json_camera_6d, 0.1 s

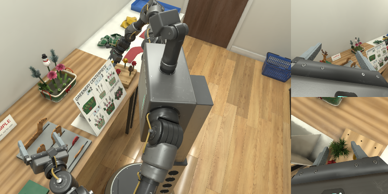R -260 -228 1751, -55 67 49, -34 -72 61, 71. L -380 154 865, -62 -58 53, 72 -14 68, 110. Base. Camera 1295, 14 -68 -72
{"right": {"position": [-0.260, -0.228, 1.751], "rotation": [-0.760, -0.173, -0.626, -0.338, -0.717, 0.609], "gripper": 0.071}, "left": {"position": [-0.380, 0.154, 0.865], "rotation": [0.325, -0.799, -0.505, 0.716, -0.141, 0.684], "gripper": 0.110}, "base": [0.000, 0.000, 0.000]}

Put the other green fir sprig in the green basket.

{"right": {"position": [-0.262, -0.223, 1.755], "rotation": [-0.760, -0.173, -0.626, -0.337, -0.720, 0.607], "gripper": 0.071}, "left": {"position": [-0.379, 0.154, 0.864], "rotation": [0.326, -0.799, -0.506, 0.716, -0.141, 0.684], "gripper": 0.110}, "base": [0.000, 0.000, 0.000]}
